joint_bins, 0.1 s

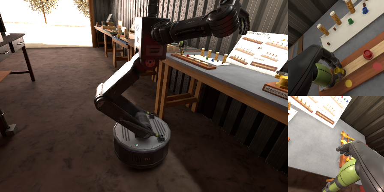R joints 117 66 -74 118 -90 98 -129, 408 -275 1095, 0 0 -100, 100 0 0, 96, tips 15 -12 123, 21 106 124, 4 106 125, -13 107 122, -28 104 102. L joints 92 79 -91 136 -126 75 -109, 410 296 882, 4 0 -100, -99 -17 -4, 10, tips 16 -33 124, 23 -57 125, 5 -59 126, -10 -42 58, -22 -41 53. Torso joints 311. Base. Camera -242 -1052 1132, 20 87 -45, 98 -20 5

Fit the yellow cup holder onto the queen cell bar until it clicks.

128 128 128 128 128 128 128 255 128 128 128 128 128 128 128 128 128 128 128 128 128 128 128 127 128 127 128 126 127 129 0 128 128 128 128 128 128 128 128 128 128 128 128 128 128 128 128 128 128 128
